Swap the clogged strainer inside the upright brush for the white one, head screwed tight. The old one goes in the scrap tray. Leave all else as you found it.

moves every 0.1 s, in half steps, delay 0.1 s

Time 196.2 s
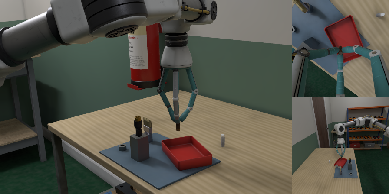C517 R518595494499600500577501437006t500490699i509505699m492504699e483510413

R517526499
hold
hold
R496498499
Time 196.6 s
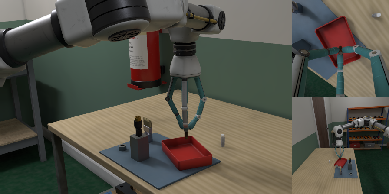C517 R521598494500600500577500437006t500490699i509505699m492504699e483511414

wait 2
R496516499
R497536501
R497554498
R497558501
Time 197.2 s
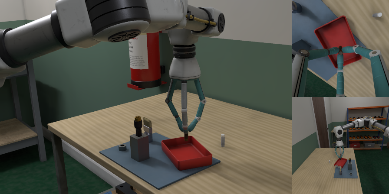C517 R521602494500600500577500437006t500490699i509505699m492504699e484512414

R496548499
R497534501t500504499i494497498m506496498
R497518501t500501499i498499499m502499499
Rt500499500i501500500m499500500
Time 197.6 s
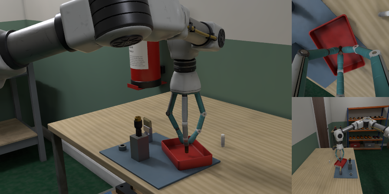C517 R521610494500600500577500437007t500490699i509505699m492504700e485514415

Rt500499500i501501500m499501500
Rt500498500i502501500m499501500
Rt500498500i502501500m498501500
Rt500494500i505503500m494503500
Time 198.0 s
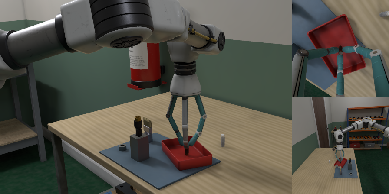C517 R521611494500600500577500437011t500488699i511506699m491506700e485514415

Rt500494500i505503500m493504500
Rt500495500
hold
hold
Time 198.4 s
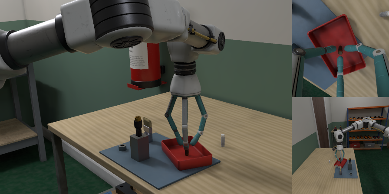C517 R521611494500600500577500437025t500481699i517509699m483510700e485514415

hold
R496476499e501506496
R501456503
R523446515
R553452532
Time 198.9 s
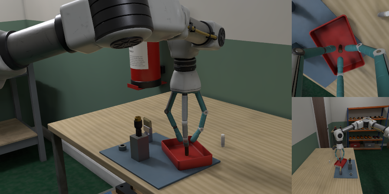C517 R522606494500600500577500437025t500481699i517509699m483510700e484513415

R583472552
R603488565
R610498569
R605502566
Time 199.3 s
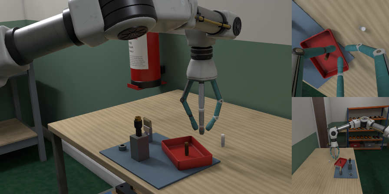C517 R538603504499600500577501437025t500481699i517509699m483510700e487512432

R580510550
R550516533
R523514515
hold
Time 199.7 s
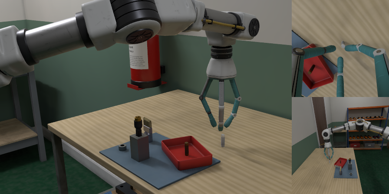C517 R549606511499600500577501437025t500481699i517509699m483510700e489517445

hold
hold
R497498498
hold
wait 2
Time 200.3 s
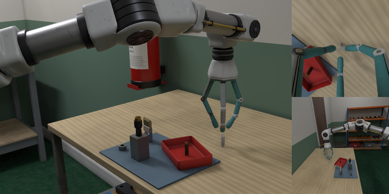C517 R550606511500600500577500437025t500481699i517509699m483510700e489517445

hold
R497496498
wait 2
R498508499
R499520497t500502500i498499500m502499499
R499532497i496498499m505497499
R498534499t500506498i491495497m509495497
